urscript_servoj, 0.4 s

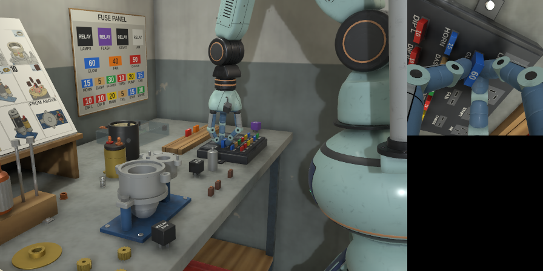R joints 16 26 130 7 16 -18, 336 -102 47, 1 -1 -100, 100 -7 1, 3, tips 0 -11 145, 8 7 143, -1 7 144. Torso joints 282. Base. Camera -36 836 329, 41 -88 -26, -91 -42 0
servoj([0.2733, 0.4608, 2.2708, 0.1193, 0.2740, -0.3143])
rq_move(250)
set_thumb([0.000, -0.011, 0.145])
set_index([0.008, 0.007, 0.143])
set_middle([-0.001, 0.007, 0.144])
set_torso([0.282])
set_base([0.000, 0.000, 0.0000])

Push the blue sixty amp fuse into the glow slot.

servoj([0.2733, 0.4584, 2.2725, 0.1191, 0.2761, -0.3151])
rq_move(255)
set_thumb([0.000, -0.012, 0.145])
set_index([0.009, 0.007, 0.144])
set_middle([-0.002, 0.007, 0.145])
